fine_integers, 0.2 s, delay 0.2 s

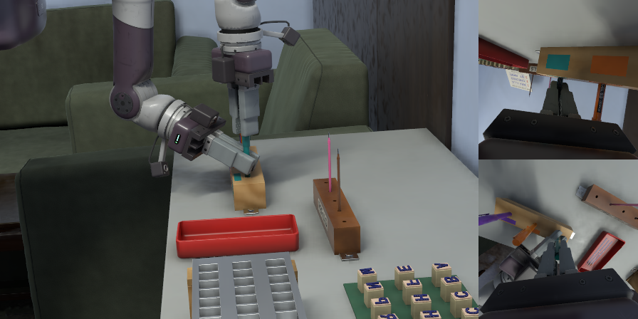R 436 -104 128, 0 0 -100, 41 -91 0, 11. L 437 -105 69, 72 -55 -43, 61 79 0, 9. Base. Camera 165 -1286 466, 20 93 -31, 97 -23 -6
43608,-10428,12801,30711,6606,-16,1132,43667,-10489,6860,6570,19288,-4184,859,0,0,0

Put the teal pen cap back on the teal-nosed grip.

43598,-10458,12961,30718,6607,-31,4032,43613,-10471,6853,6570,19312,-4199,3,3,-4,-1
